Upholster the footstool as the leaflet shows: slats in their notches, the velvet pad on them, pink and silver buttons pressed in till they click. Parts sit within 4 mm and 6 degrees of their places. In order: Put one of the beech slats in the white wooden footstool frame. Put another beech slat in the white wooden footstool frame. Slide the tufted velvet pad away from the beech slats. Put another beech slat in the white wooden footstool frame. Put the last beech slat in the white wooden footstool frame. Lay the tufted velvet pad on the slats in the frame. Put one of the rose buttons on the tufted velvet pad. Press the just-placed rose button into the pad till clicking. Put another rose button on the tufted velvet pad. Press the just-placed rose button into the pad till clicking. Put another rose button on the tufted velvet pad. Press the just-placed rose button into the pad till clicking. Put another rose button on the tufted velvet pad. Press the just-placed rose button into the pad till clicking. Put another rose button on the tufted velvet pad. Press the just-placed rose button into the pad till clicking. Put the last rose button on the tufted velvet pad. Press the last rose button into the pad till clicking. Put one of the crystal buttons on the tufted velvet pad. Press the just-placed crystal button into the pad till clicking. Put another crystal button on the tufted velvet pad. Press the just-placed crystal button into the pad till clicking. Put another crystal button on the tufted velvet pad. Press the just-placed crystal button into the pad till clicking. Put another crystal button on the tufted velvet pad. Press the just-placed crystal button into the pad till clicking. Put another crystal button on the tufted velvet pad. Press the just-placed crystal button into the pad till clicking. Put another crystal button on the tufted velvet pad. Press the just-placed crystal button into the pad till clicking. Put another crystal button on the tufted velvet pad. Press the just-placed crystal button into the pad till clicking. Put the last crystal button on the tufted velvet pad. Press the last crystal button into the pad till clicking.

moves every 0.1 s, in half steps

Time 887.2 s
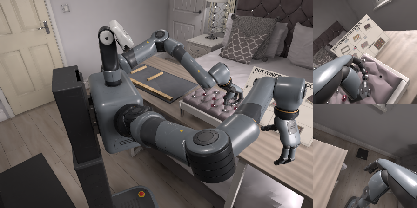C534 R599628381484590541535544417096t517487622i529602625m506607624r482607621e524581326 L585642460498600500412498453007t516470607i525439609m506455563r487458557e501578510

L522542476
L508530495
hold
hold
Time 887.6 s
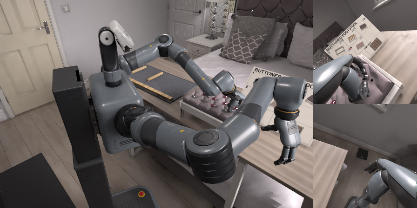C534 R599628381484590541535544417096t517487622i529602625m506607624r482607621e524581326 L590648455499600500411499453007t516470607i525439609m506455563r487458557e504582507

L500500500
hold
hold
hold
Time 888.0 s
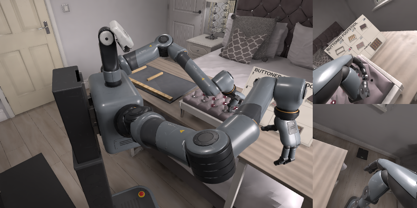C534 R599628381484590541535544417096t517487622i529602625m506607624r482607621e524581326 L590648454499600500412499453007t516470607i525439609m506455563r487458557e504582507

L501504498
L502506497501502498500
L503508495
L503510495
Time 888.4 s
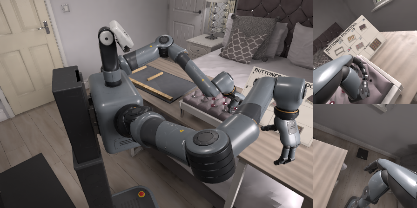C534 R599628381484590541535544417096t517487622i529602625m506607624r482607621e524581326 L590650454500600500411500454007t516470607i525439609m506455563r487458557e504582506

L501510498
L500508500
L498508499
L498506499
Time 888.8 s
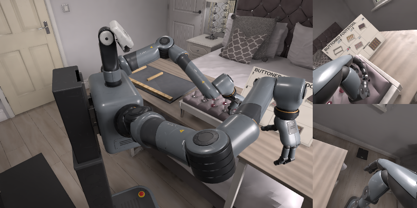C534 R599628381484590541535544417096t517487622i529602625m506607624r482607621e524581326 L591651453500600500411500454007t516470607i525439609m506455563r487458557e505584506

L500506500
L500508500t503493498r500499499
L500508500
L500506500
